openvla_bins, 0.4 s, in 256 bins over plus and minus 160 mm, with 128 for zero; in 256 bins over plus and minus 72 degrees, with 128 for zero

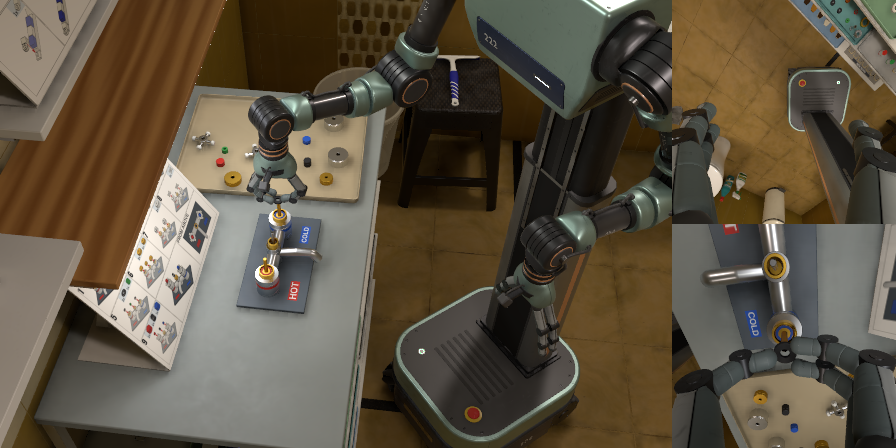R -124 -51 1718, 0 65 76, -98 -15 14, 12, tips 0 -15 130, 12 14 131, -12 14 131. L 359 179 1523, 0 63 77, -48 -68 56, 126, tips 0 75 145, 12 -74 147, -12 -74 147. Base. Camera 2244, -1 -65 -76

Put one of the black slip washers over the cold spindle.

129 129 130 128 128 128 0 128 128 128 128 128 128 128 128 128 128 128 128 128 128 128 255 128 128 128 128 128 128 128 128 128 128 128 128
